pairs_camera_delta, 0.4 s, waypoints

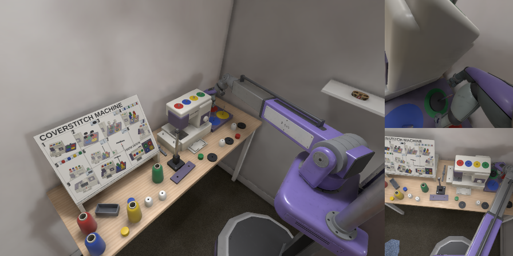R 95 -161 1380, -7 74 67, -97 -21 13, 73, tips 15 3 122, 24 91 123, 6 92 123, -8 31 78, -18 32 70. Base. Camera 921, 8 -74 -66

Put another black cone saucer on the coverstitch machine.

position x=+101 y=+75 z=-72 rotation rx=+1.5 ry=-17.6 rz=-14.4 grip=+1 thumb thumb_x=+0 thumb_y=+0 thumb_z=+0 index index_x=+0 index_y=+0 index_z=+0 middle middle_x=+0 middle_y=+0 middle_z=+0 ring ring_x=+0 ring_y=+0 ring_z=+0 little little_x=+1 little_y=+0 little_z=+0 | base forward=+0 left=+0 turn_left=+0.0
